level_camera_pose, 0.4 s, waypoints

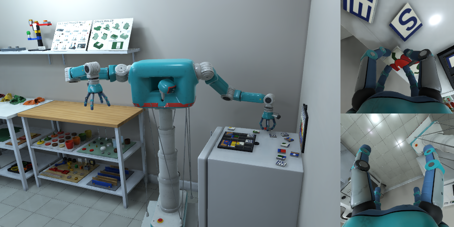R -450 422 1508, 0 100 0, 99 0 -14, 126, tips 0 -73 123, 72 0 123, 0 72 123, -72 0 123. L 661 720 1768, 0 100 -1, -26 -1 -97, 40, tips 0 27 123, 27 0 123, 0 -26 122, -27 0 123. Base. Camera 756, -1 31 95, 100 4 0
R388605627500600500599500486126t500500500i500500500m500500500r500500500 L665680692500600499474499403040t500500500i500500500m500500500r500500500 B500500500

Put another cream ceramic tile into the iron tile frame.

L647679680500600499470499405025t500489496i484500494m500515494r516500494
